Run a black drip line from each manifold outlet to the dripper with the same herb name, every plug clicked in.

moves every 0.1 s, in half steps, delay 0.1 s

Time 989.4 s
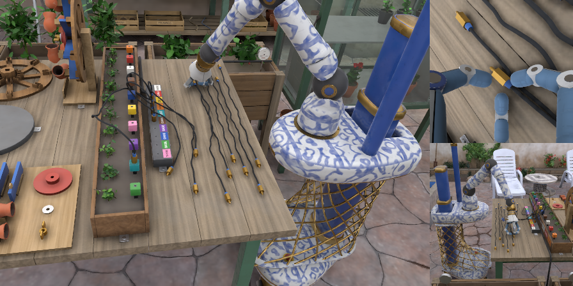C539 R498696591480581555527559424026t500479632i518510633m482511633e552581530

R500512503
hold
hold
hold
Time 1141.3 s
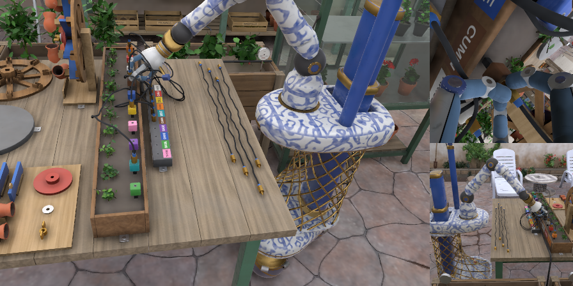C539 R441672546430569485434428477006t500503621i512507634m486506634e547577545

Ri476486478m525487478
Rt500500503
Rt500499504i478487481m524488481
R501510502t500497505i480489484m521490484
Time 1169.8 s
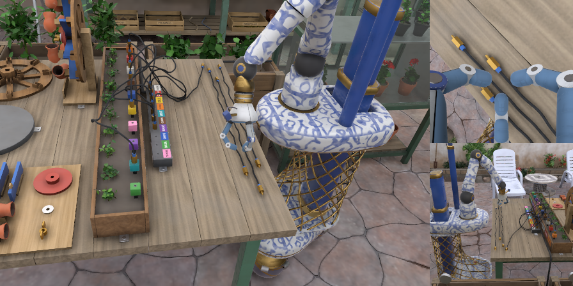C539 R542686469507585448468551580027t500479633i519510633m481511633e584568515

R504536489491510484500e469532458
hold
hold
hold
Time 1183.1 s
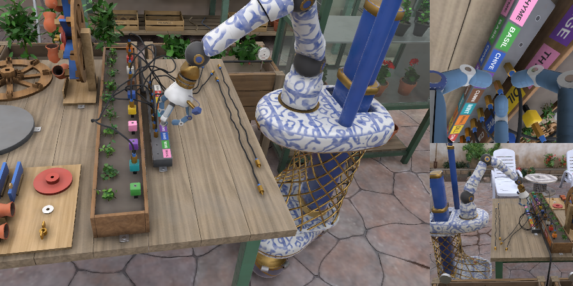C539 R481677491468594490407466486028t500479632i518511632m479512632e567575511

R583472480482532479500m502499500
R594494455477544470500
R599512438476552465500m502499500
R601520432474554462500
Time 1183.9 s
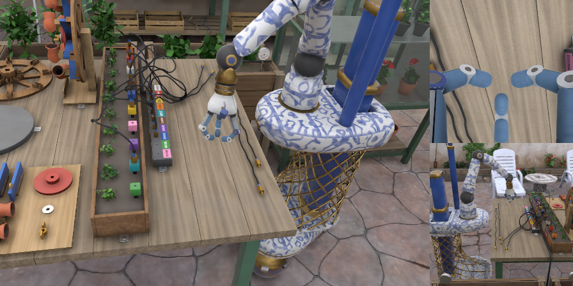C539 R523677470498596470417515554026t500479632i518511632m482511633e582568515

R601524432473554460500
R601526432474554462500
R590536437477550462500
R573546448478544464500e492518463
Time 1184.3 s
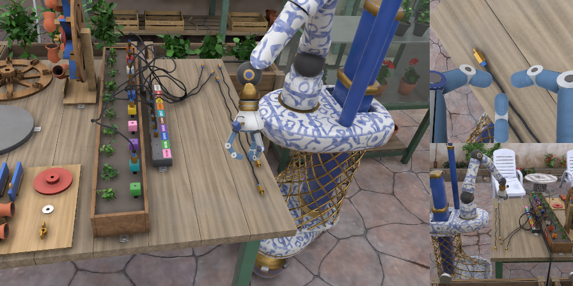C539 R546683455509587452453547575026t500479632i518511632m482511633e585567516

R544554462486534471500
R519554478492522479500
R504536489494510489500
hold
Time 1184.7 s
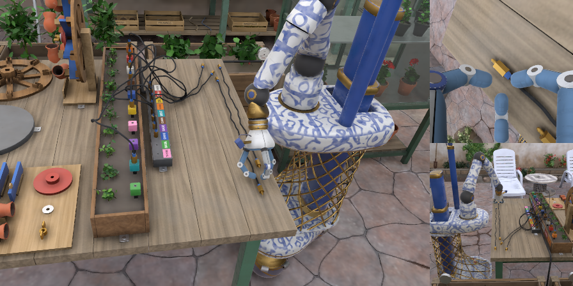C539 R554693447514580442480560578026t500479632i518511632m482511633e582573507

hold
R500500500500500500500
R500500500
R500500500
R503508490503502500500
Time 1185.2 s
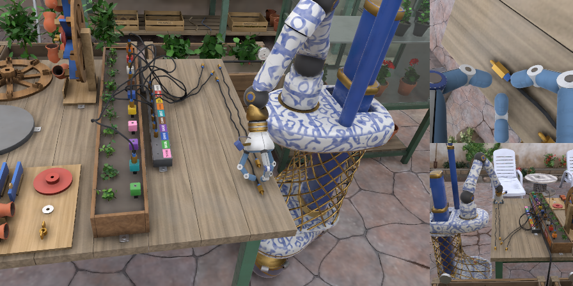C539 R555694447514580441481560577026t500479632i518511632m482511633e581574505

R503518480504504499500
R504524482503504500500
R503522490
R502512496500502500500
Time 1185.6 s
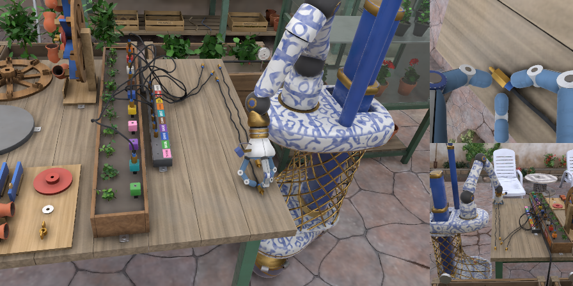C539 R555698444512581443483559579026t500479632i518511632m482511633e581576502

hold
R500504497500500500500
hold
Rt500502501i498499501m502500501
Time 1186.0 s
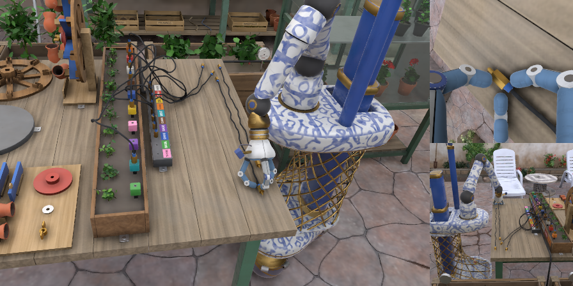C539 R555698444512581443483558580025t500479632i518510632m482510632e581577501

R500500497t500504501i496498501m504499501
R500498497t500504500m504498500
Rt500505500i495498500m505498500
R500500500t500504500i495497500m505498500
Rt500504500i497499500m502499500
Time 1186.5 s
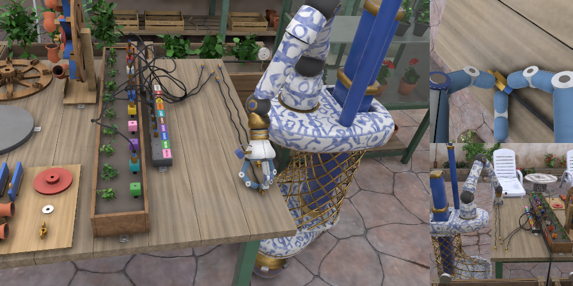C539 R555698443512581443483558579017t500484633i514508633m486508633e581577501

Rt500499500i498500499
R499502498t500502498i494497496m506498496
hold
R500494500
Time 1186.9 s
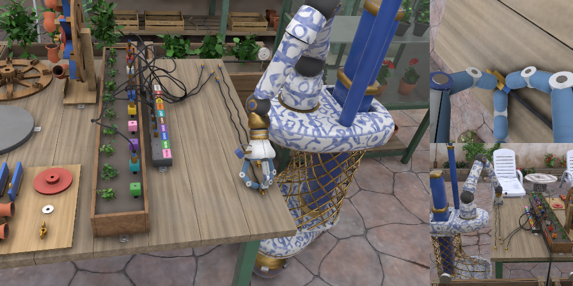C539 R555698443512581443483559579013t500486632i513507633m487506633e581577501

R500484500t500502499m505498497
R500476500t500502499i495498496m505498497
R500472500503500500500i494498496m505497496
R502464499517500502500t500503499m506497496
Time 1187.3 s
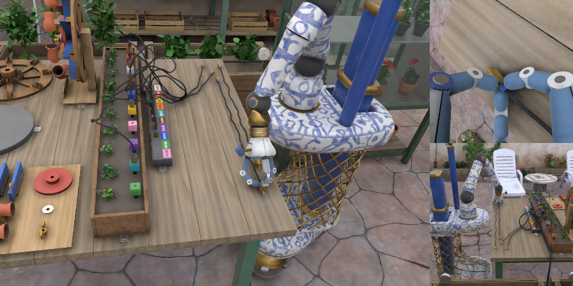C539 R555696443512581443483559579010t500487631i512506632m488506632e582575503

R502456496531498504500i493497495m507496495
R501452494536500508500t500503498i492497495m508496495e559488506
R498454494534500509500t500504498i492496494m508495494
R499470496522500506500i491496493m509495493
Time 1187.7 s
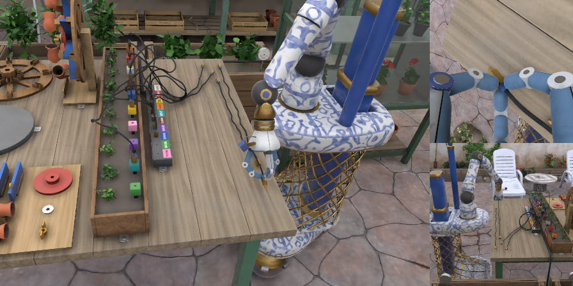C539 R555687443510591459481542589010t500488631i511506632m488506632e590571507

R497490500510502503500t500504498i490496493m510495493
Rt500505497i490495492m510494492
hold
hold
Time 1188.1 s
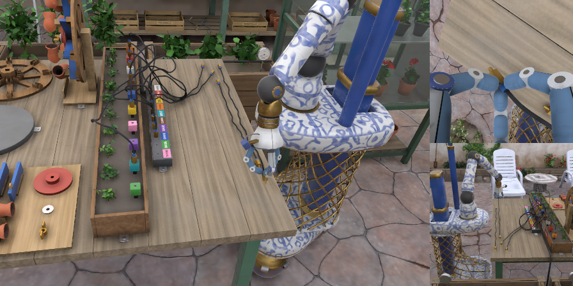C539 R555683443507595468481532593010t500488631i511506632m488506632e595571506

Rt500504498
hold
R484494509502492503500
R455484524507478510500
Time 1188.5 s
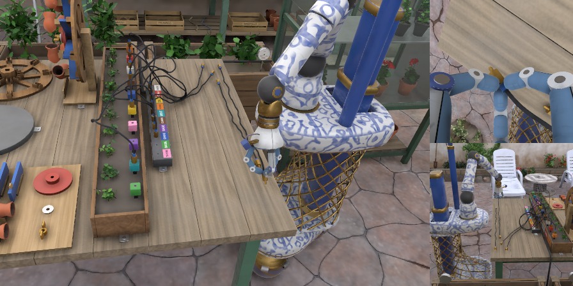C539 R555684443507595469481532593009t500488630i511506632m488506632e595571506

R427474540512466516500
R407468550517458522500
R398466554518454524500
R396466555519454526500i489496492m511495492
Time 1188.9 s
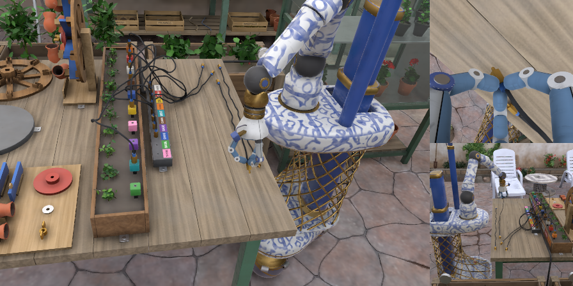C539 R540679451502597477456521587009t500488631i511505632m488505632e591571507

R395466556518454527500
R395468556518452527500
R393474558521452524500
R393486558522452523500
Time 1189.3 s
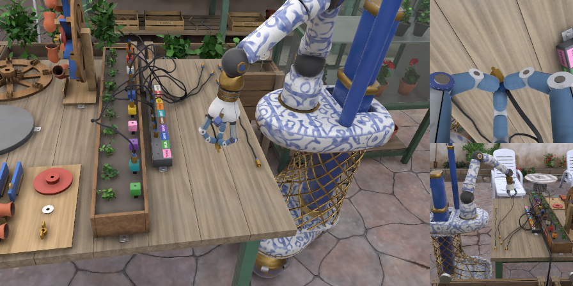C539 R516671464489599488425500567009t500488630i511506632m488505632e585571508

R394502552523454520500
R398518547523458518500
R406532535521462514500e451536472
R418538524518470511500
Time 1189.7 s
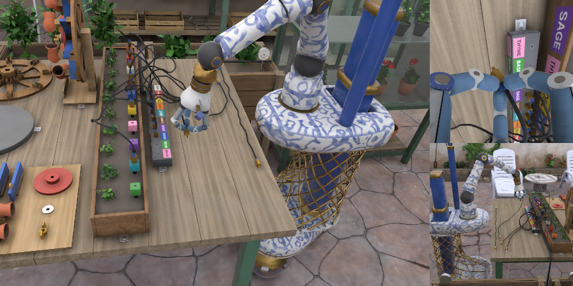C539 R493671475477597498409479535009t500488631i511506632m488505632e574576506

R432540513514478509500
R445538506510484507500
R464528502506490505500
R484512499t500503499m512496491
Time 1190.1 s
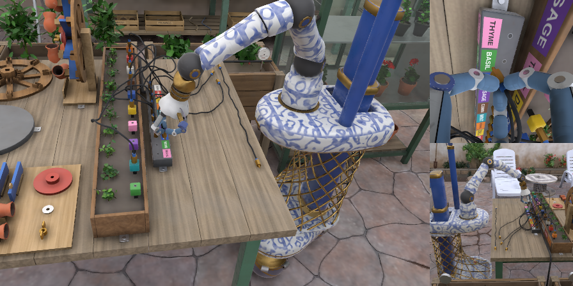C539 R477680479470595505406470515009t500488631i511506632m488505632e564584500

R497502500498498501500t500506497i489494492m512495492
R502500499
hold
hold
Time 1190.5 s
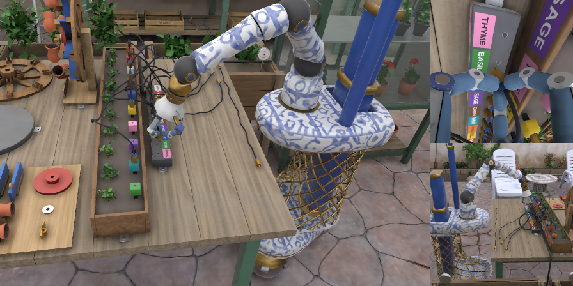C539 R474681479469595504406469512009t500489631i511506632m488505633e563586500

hold
hold
R502500499
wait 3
R497504500501500512500
